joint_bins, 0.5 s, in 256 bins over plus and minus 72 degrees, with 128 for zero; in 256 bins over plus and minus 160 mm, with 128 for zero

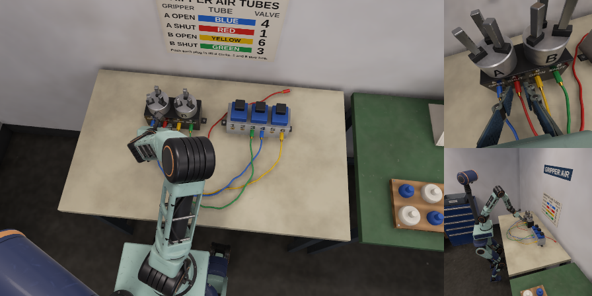R joints 22 33 49 132 62 -37 124, 535 126 66, 63 0 -77, 0 -100 0, 29. Torso joints 355. Base. Camera 13 -144 1186, 38 3 -92, 11 -99 1

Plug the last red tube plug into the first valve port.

130 119 131 131 136 132 126 60 128 128 128 128
